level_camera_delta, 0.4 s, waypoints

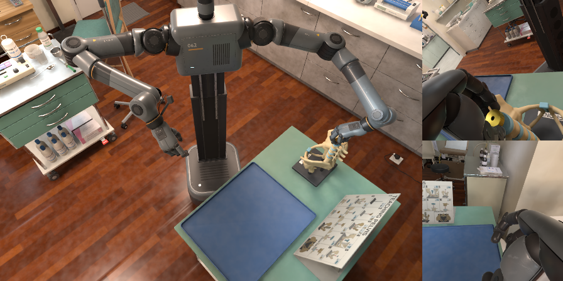R -136 915 605, 43 89 17, 26 6 -96, 28, tips 17 16 108, 27 77 109, 6 43 74, -13 40 67. L 538 1090 744, -4 100 -1, 100 4 -3, 20, tips 17 -28 123, 25 -66 124, 6 -64 124, -13 -42 57. Base. Camera 1389, -3 82 57, 100 3 0

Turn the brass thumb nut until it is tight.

R500500500500500500499t500500500i500500500m500500500r500500500 L501499499502533499485t501489497i499506499m500505498r500501501 B500500500
